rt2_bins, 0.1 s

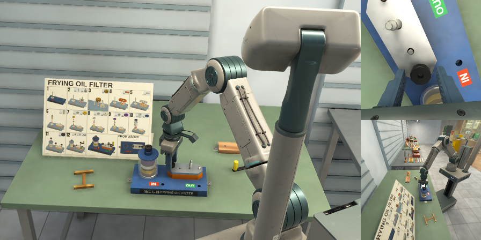R 599 62 84, -1 0 -100, -71 70 0, 43. Base. Camera -513 563 1060, 76 -36 -54, -41 -91 4

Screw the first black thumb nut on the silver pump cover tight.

0 128 128 128 128 128 152 156 128 128 128
